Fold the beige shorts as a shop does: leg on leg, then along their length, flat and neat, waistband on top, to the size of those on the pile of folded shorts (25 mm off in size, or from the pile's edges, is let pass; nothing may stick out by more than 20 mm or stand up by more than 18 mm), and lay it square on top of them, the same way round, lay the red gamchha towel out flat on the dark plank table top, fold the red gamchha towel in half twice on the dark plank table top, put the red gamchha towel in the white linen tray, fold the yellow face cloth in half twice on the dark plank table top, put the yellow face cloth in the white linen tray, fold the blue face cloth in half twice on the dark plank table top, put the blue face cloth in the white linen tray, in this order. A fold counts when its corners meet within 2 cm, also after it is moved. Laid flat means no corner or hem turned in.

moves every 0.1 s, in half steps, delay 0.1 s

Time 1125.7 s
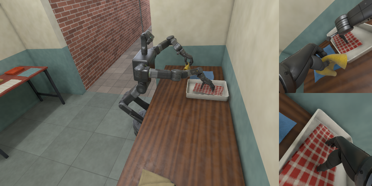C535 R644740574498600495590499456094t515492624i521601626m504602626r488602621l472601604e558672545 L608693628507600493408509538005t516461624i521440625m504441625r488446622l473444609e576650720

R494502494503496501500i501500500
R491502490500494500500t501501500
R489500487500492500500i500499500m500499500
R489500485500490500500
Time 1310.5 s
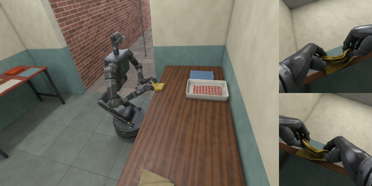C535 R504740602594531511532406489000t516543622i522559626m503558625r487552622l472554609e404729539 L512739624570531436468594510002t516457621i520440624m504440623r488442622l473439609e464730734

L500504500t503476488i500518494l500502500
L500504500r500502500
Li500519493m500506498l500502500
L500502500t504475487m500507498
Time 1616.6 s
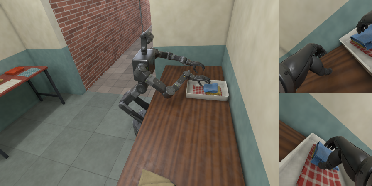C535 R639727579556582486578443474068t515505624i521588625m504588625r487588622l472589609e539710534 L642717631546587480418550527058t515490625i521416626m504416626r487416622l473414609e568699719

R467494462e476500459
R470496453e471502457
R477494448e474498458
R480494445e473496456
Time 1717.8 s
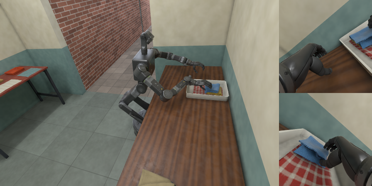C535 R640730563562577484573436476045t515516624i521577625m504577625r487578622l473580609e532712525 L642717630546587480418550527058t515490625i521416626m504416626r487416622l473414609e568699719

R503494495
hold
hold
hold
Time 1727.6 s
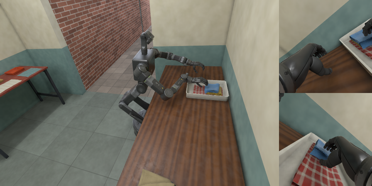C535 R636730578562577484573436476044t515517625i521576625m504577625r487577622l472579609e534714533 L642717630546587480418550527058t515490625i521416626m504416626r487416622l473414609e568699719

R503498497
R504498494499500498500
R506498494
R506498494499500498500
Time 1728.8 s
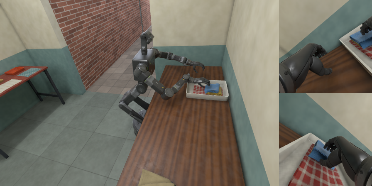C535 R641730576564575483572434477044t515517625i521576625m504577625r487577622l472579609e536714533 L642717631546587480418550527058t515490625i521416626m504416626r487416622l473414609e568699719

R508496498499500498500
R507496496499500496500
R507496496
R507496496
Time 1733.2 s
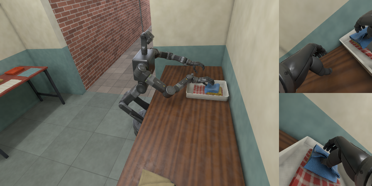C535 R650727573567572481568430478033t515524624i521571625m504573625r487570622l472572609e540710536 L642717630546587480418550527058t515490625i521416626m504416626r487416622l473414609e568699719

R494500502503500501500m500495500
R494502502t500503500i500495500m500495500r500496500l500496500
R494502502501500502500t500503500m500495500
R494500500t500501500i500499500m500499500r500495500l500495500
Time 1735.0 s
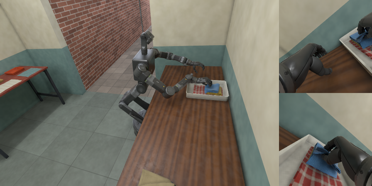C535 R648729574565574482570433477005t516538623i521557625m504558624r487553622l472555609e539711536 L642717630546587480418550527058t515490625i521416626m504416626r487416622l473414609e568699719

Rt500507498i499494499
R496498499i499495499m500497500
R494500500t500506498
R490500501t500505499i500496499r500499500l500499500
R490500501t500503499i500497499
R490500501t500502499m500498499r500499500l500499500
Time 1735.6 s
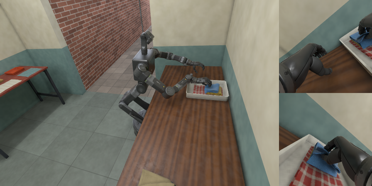C535 R647730574565574482570433477005t515537624i521556625m504557625r487552622l472554609e538712536 L642717630546587480418550527058t515490625i521416626m504416626r487416622l473414609e568699719

R490500501t500502500m500499500r500499500
R488500502t500501500i500498500
R490500501
R490500501l500499500
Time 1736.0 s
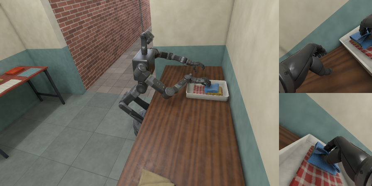C535 R646730575565574482570433477006t515536624i521556626m504557626r487551622l472553609e538712535 L642717630546587480418550527058t515490625i521416626m504416626r487416622l473414609e568699719

R490500501r500499500
R489500499
R489500499t500501500
hold
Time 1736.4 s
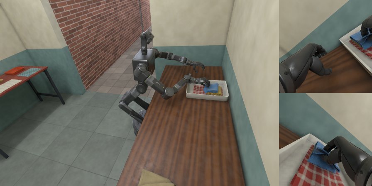C535 R644731575565574482570433477006t515535624i521556626m504557626r487550622l472552609e537713535 L642717631546587480418550527058t515490625i521416626m504416626r487416622l473414609e568699719

R494498500
hold
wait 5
R498496501
R500494500t500501500i500500499r500503500l500503500
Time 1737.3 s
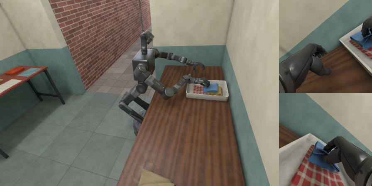C535 R644731575565574482570433477007t515534625i521556626m504557626r487550622l472552609e536714535 L642717630546587480418550527058t515490625i521416626m504416626r487416622l473414609e568699719

R501492497t500498500i500505500m500504500r500510500l500509500e506490498
R501492497t499500500i500504500m500502500r500507500l500507500
R501492497t500494500i500508500m500507500r501508499l500509500
R501494497t500499500i500502500m500502500r500504500l500505500
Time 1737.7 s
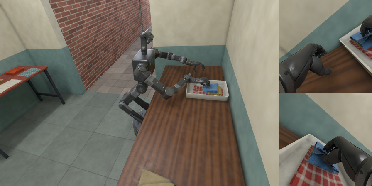C535 R644730575565574482570433477011t515533625i521560626m504560626r487558622l472560609e537712534 L642717631546587480418550527058t515490625i521416626m504416626r487416622l473414609e568699719

R503490497t500494500i500506500m500506500r500509500l500508500
R503490497t500499500i500501500m500501500r500504500l500503500
R504492499t500494500i500506500m500506500r500507500l500507500
R502492499t500499500i500501500m500501500r500501500l500501500
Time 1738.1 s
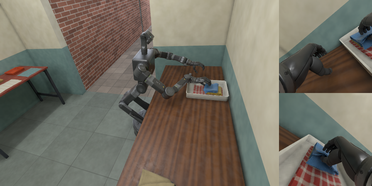C535 R645729575565574482570433477021t515529625i521565625m504565626r488565621l472567609e538712534 L642717630546587480418550527058t515490625i521416626m504416626r487416622l473414609e568699719

R501492497t500494500i500506500m500506500r500506500l500506500
R501490497t500499500i500501500m501501500r500501500l500501500
R503492497501500502500t500494500i500506500m501506500r500506500l501506500
R503492497t500498500i500501500m500501500r500501500l501501500
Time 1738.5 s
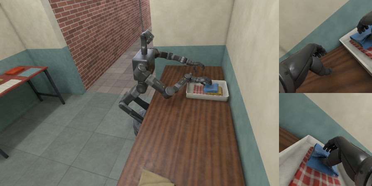C535 R646727575565574482571433477030t515525625i521569626m504569626r488570621l472572609e538711535 L642717630546587480418550527058t515490625i521416626m504416626r487416622l473414609e568699719

R501492497t500494500i500506500m500506500r500506500l500506500
R499494498t500495500i500505500m500505500r500505500l500505500
R499494498
hold
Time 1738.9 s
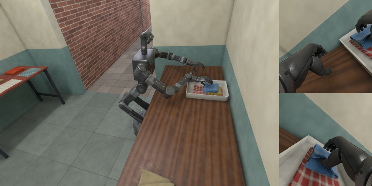C535 R647727575564575483571434477042t515518625i521576626m504576626r488576622l472578609e539710535 L642717630546587480418550527058t515490625i521416626m504416626r487416622l473414609e568699719

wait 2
R494498500t500499500i500501500m500501500r500501500l500501500
R488496502503500501500t500498500
R482496502t500497500i500502500m500502500r500502500l500502500
R480494502501498504500t500498500
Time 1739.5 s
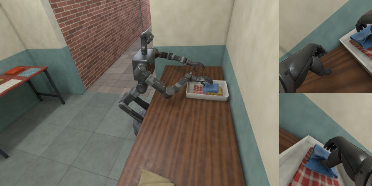C535 R646727575564575483571434477046t515517625i521577626m504577626r488578622l473580609e538711535 L642717631546587480418550527058t515490625i521416626m504416626r487416622l473414609e568699719

R478494503501498504500t500497500i500503500m500503500r500503500l500503500
R478492505501500504500i500502500r500502500
R478494503501500504500t501497500i500503500m500503500r500503500l500503500
R480494502501500504500
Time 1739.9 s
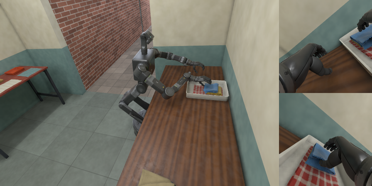C535 R642726576562577484573436476052t514514625i521580626m504580626r487581622l472583609e537711533 L642717630546587480418550527058t515490625i521416626m504416626r487416622l473414609e568699719

R481494500501500504500t500497500i500503500m500503500r500503500l500502500
R485492499501500504500l500502500e501494491
R490490495501500504500t500497500i500503500m500503500r500503500l500503500
R493488492501500504500
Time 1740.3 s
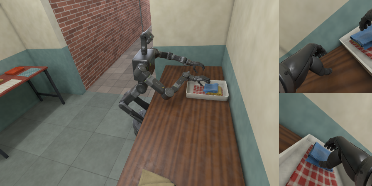C535 R639725576560578485575438476058t515511625i521583626m504583626r487584622l472586609e536711532 L642717631546587480418550527058t515490625i521416626m504416626r487416622l473414609e568699719

R493484490501500504500t500498500i500502500m500502500r500502500l500502500
R492480488501500504500t500497500i500503500m500503500r500503500l500502500
R493478483501500504500
R492478482501500504500t500497500i500502500m500502500r500502500l500501500
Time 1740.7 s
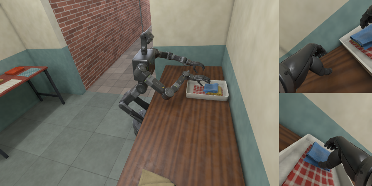C535 R638723574558580485576440476063t515508625i521586626m504586626r487586622l472589609e536710529 L642717630546587480418550527058t515490625i521416626m504416626r487416622l473414609e568699719

R493480485
R494484489501500502500r500501500
R498490492501500502500
hold
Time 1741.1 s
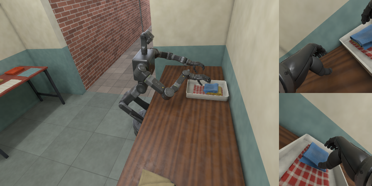C535 R637719572556581486578442475068t515505625i521588626m504588626r487588622l472590609e536708527 L642717630546587480418550527058t515490625i521416626m504416626r487416622l473414609e568699719

hold
R504496501t500501500i500499500m500499500r500499500l501499500
R511494503t500503500r500497500l501498500
R521492508t500501500m500498500r500498500
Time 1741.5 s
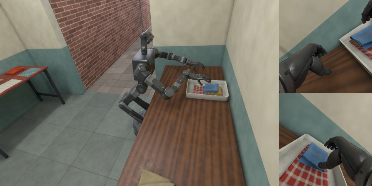C535 R637719571556582486578443475068t515505625i521588626m504588626r487589622l472590609e536708527 L642717630546587480418550527058t515490625i521416626m504416626r487416622l473414609e568699719

R528494510t500503500i500496500m500496500r500496500l500497500
R533494511t500503500
R532494509500502500500i500496500m500497500r500497500l500498500
R532494507t500500499i499500500e522484522
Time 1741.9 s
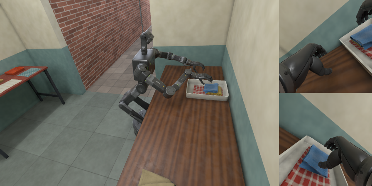C535 R642718573556582486578443475061t515508625i521584626m504584626r487584622l473586609e540706531 L642717631546587480418550527058t515490625i521416626m504416626r487416622l473414609e568699719

R532496507t500505500i500497500m500497500r500499500l500499500e521482520
R533498504t500499500i500500499m500499500r500499500
R533496504t500505500i500497500m500498499
R532496502t500501500i500501500m500500499
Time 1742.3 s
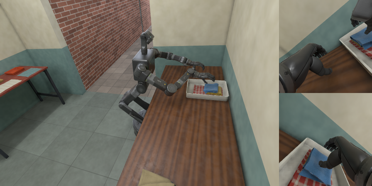C535 R649718575556582485578443475056t515511625i521582625m504581626r487583622l473585609e544703535 L642717630546587480418550527058t515490625i521416626m504416626r487416622l473414609e568699719

R534498502m500501500
R535500499t500499500i500501500
R535502499
R532504496
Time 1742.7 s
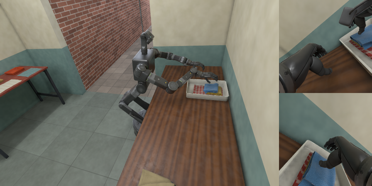C535 R657718575555582486578443475055t515512624i521582625m504582625r487583622l473585609e547701540 L642717630546587480418550527058t515490625i521416626m504416626r487416622l473414609e568699719

R527506498
R515510495
R508512498
R501508497
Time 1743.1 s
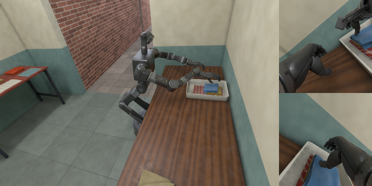C535 R663720575555582486578443475055t515512624i521582625m504582625r487583622l473585609e550699544 L642717631546587480418550527058t515490625i521416626m504416626r487416622l473414609e568699719

hold
hold
R497498499
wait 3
R497500499
hold
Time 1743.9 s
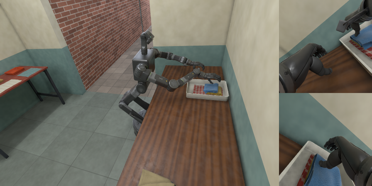C535 R663721575556582486578443475055t515512624i521582625m504582625r487583622l473585609e550699545 L642717630546587480418550527058t515490625i521416626m504416626r487416622l473414609e568699719

R497504499
R497504499
R497506499
R497504499
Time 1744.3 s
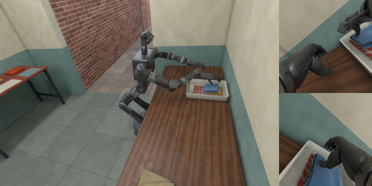C535 R663722575556582485578443475055t515512624i521582625m504582625r487583622l473585609e549700545 L642717631546587480418550527058t515490625i521416626m504416626r487416622l473414609e568699719

R497504499
R497504499
R497504499
R497502499
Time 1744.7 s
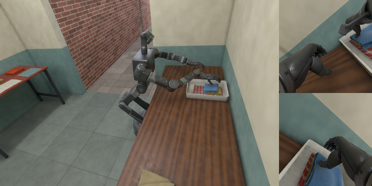C535 R663724575556582486578443475055t515512624i521582625m504582625r487583622l473585609e549700546 L642717631546587480418550527058t515490625i521416626m504416626r487416622l473414609e568699719

R497500499
hold
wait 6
R500498500
R502498499
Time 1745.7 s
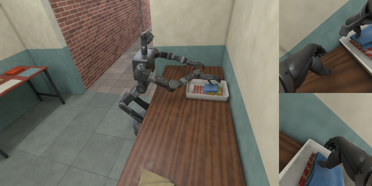C535 R663724575556582486578443475055t515512624i521582625m504582625r487583622l473585609e549701546 L642717630546587480418550527058t515490625i521416626m504416626r487416622l473414609e568699719

R504496499
R503496497
R503496497
R505498496
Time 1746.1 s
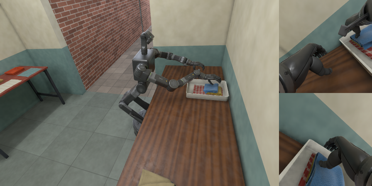C535 R664724575556582486578443475055t515512624i521582625m504582625r487583622l473585609e550700547 L642717631546587480418550527058t515490625i521416626m504416626r487416622l473414609e568699719

R506496498
R506496498
R504496499
R503498497e506488498
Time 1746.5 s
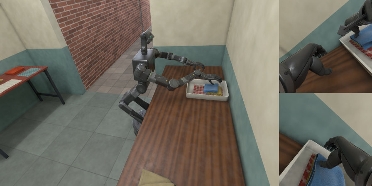C535 R666724574556582486578443475055t515512624i521582625m504582625r487583622l473585609e550699548 L642717630546587480418550527058t515490625i521416626m504416626r487416622l473414609e568699719

R504498499e508484498
R503498497e508484498
Re504486499
hold
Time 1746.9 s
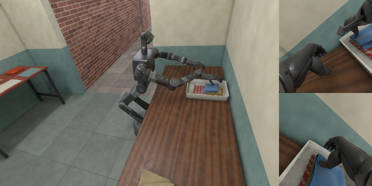C535 R667724574556582486578443475055t515512624i521582625m504582625r487583622l473585609e552697547 L642717630546587480418550527058t515490625i521416626m504416626r487416622l473414609e568699719

hold
hold
hold
R499496498
hold
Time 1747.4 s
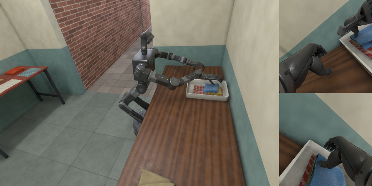C535 R667724574556582486578443475055t515512624i521582625m504582625r487582622l473585609e552696547 L642717631546587480418550527058t515490625i521416626m504416626r487416622l473414609e568699719

hold
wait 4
R496496501
hold
hold
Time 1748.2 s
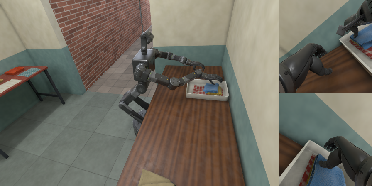C535 R667724574556582486578443475055t515512624i521582625m504582625r487583622l473585609e552696547 L642717630546587480418550527058t515490625i521416626m504416626r487416622l473414609e568699719

hold
R497490497
R497482497
R497476497499498498500
R495478497
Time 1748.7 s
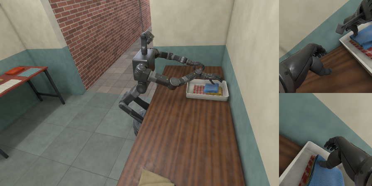C535 R667722574556582486578443475055t515512624i521582625m504582625r487582622l473585609e552695547 L642717630546587480418550527058t515490625i521416626m504416626r487416622l473414609e568699719

R487482500
R480488502t500501500r500498500l500498500
R471492507501500497500i500499500m500499500r500499500l500499500
R464494507i500499500
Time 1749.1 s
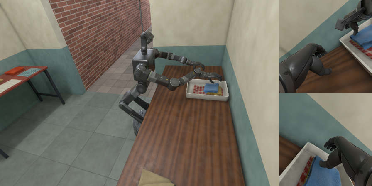C535 R665720575556581486578442476055t515512624i521582625m504582625r487582622l473583609e551696544 L642717630546587480418550527058t515490625i521416626m504416626r487416622l473414609e568699719

R461494510499500498500i500499500
R457496511499500498500r500499500
R459496511499500496500t500505500i500498500m500499500l500499500e488512481
R461498510499500496500t500502500m500498500
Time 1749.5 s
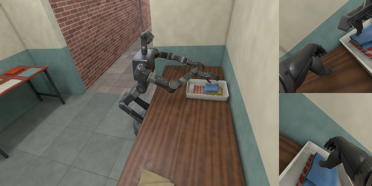C535 R657719577558580486577441475054t515513624i521581625m504581625r487581622l473583609e548699540 L642717630546587480418550527058t515490625i521416626m504416626r487416622l473414609e568699719

R463498510t500504500i500498500r500499500
R461502510499500498500t499500500i500499500m500499500r500498500l500498500
R463502508499500496500i500499500m500499500
R463506508499500496500t500501500i500498500m500498500r500498500l500498500
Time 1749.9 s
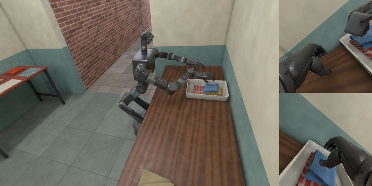C535 R650719579560579485575439476048t515516624i521579625m504579625r488579622l473581609e546702537 L642717631546587480418550527058t515490625i521416626m504416626r487416622l473414609e568699719

R463506510499500496500t501504500i500498500
R465508509499500496500t500501500m500498500l500499500
R469510508i500499500r500499500e489512493
R473512507499500496500t500499500e492508494
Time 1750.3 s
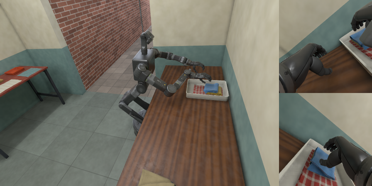C535 R644721581562577484573436477045t515518625i521577625m504577625r488578622l473580609e542706535 L642717631546587480418550527058t515490625i521416626m504416626r487416622l473414609e568699719

R478516505
R484520503499500496500
R488526502
R490530501499500498500
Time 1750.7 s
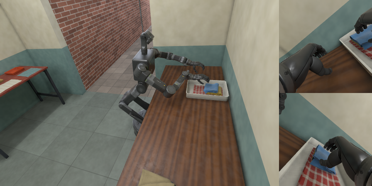C535 R640724582563576484572435477045t515517625i521577625m504577625r488577622l473580609e540708534 L642717630546587480418550527058t515490625i521416626m504416626r487416622l473414609e568699719

R497530499
R503526497
R509520495
R509514495
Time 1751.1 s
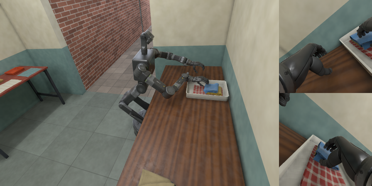C535 R640730582564575483572434477045t515517625i521577625m504577625r488577622l473580609e539711535 L642717631546587480418550527058t515490625i521416626m504416626r487416622l473414609e568699719

R507506496
hold
hold
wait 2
R499498498
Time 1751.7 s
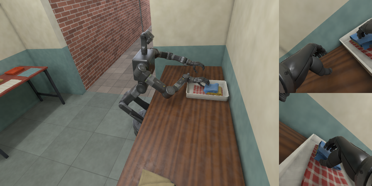C535 R642732581564575484572434477045t515517625i521577625m504577625r488577622l473580609e539711536 L642717630546587480418550527058t515490625i521416626m504416626r487416622l473414609e568699719

R504498499
R506496498
R506496498
R503496497
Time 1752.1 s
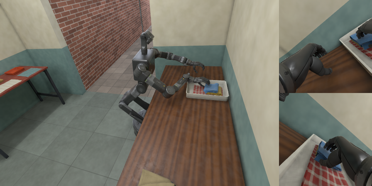C535 R643732581564575484572434477045t515517625i521577625m504577625r488577622l473580609e539711536 L642717630546587480418550527058t515490625i521416626m504416626r487416622l473414609e568699719

R503498497
R505496496499502498500
R505496496
R505496496
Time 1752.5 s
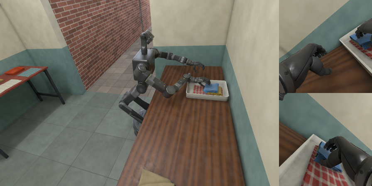C535 R644732581564575483571434477045t515517625i521577625m504577625r488577622l473580609e540710537 L642717630546587480418550527058t515490625i521416626m504416626r487416622l473414609e568699719

R503496497
R503494497
R503494497499500498500
R505494496
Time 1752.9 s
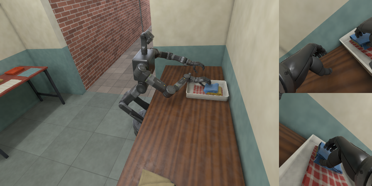C535 R645731580564575483571434477045t515517625i521577625m504577625r488577622l473580609e540710537 L642717630546587480418550527058t515490625i521416626m504416626r487416622l473414609e568699719

R503494497
R503492497499500498500
R503492497
R505494496
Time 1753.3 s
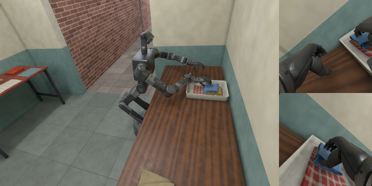C535 R646731580565574482571433477045t515517625i521577625m504577625r488577622l473580609e541710538 L642717630546587480418550527058t515490625i521416626m504416626r487416622l473414609e568699719

R505494496
R503496497
R503496497
R502496499e506492498
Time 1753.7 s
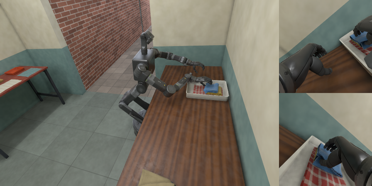C535 R648730580565574482570433477045t515517625i521577625m504577625r488577622l473580609e541709538 L642717631546587480418550527058t515490625i521416626m504416626r487416622l473414609e568699719

hold
hold
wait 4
R495500497
R493500498
